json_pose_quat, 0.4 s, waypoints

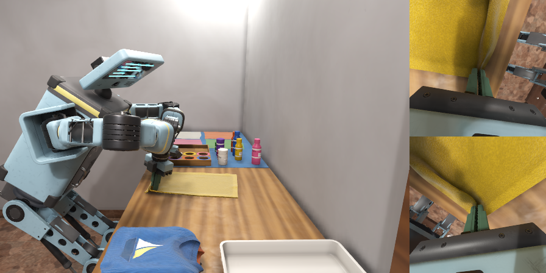R 375 -145 23, -20 10 -98, 76 -61 -21, 4. L 376 53 24, -20 -11 -98, -98 2 19, 5. Base. Camera 540 -1166 455, 3 98 -22, 100 -2 2
{"right": {"position": [0.375, -0.145, 0.023], "rotation": [0.087, -0.896, -0.431, 0.068], "gripper": 0.004}, "left": {"position": [0.376, 0.053, 0.024], "rotation": [0.107, 0.700, -0.705, -0.032], "gripper": 0.005}, "base": [0.000, 0.000, 0.000]}

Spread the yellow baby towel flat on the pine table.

{"right": {"position": [0.371, -0.145, 0.016], "rotation": [0.022, -0.909, -0.417, -0.010], "gripper": 0.001}, "left": {"position": [0.373, 0.052, 0.017], "rotation": [0.031, 0.710, -0.703, 0.031], "gripper": 0.007}}
